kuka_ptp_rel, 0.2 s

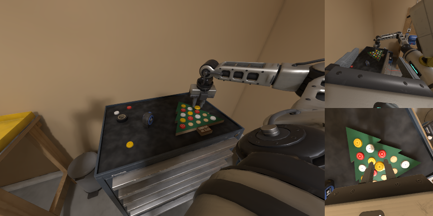R joints 47 102 -50 107 -94 77 55, 345 -535 83, 17 -17 -97, -72 -70 0, 29. L joints 82 38 -21 99 -50 79 -30, 351 99 470, -9 -98 -18, -96 13 -25, 110. Torso joints 470. Base. Head -42 34. Camera 105 -59 401, 61 -55 -56, -67 -74 0

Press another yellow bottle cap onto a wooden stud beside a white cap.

R: PTP_REL {A1 -1.01, A2 4.61, A3 -5.37, A4 -0.70, A5 1.61, A6 -6.38, A7 0.79}
R: GRIP(18.8)
